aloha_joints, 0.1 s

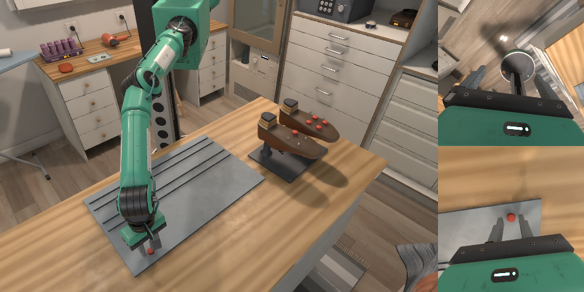R joints 73 95 -122 29 -45 70 -35, 123 -986 35, 0 -1 -100, -63 -78 1, 34. L joints 121 45 -89 119 -59 100 -104, 416 184 371, 0 0 -100, 0 -100 0, 110. Torso joints 634. Base. Camera 376 -1391 797, -9 75 -65, 99 12 0
[2.116, 0.794, -1.556, 2.074, -1.034, 1.741, -1.814, 1.00, 1.270, 1.655, -2.124, 0.512, -0.785, 1.218, -0.619, 0.31, 0.634, 0.000, 0.000, 0.000]

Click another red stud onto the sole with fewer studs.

[2.116, 0.795, -1.556, 2.074, -1.034, 1.741, -1.814, 1.00, 1.267, 1.631, -2.206, 0.493, -0.696, 1.199, -0.641, 0.31, 0.634, 0.000, 0.000, 0.000]
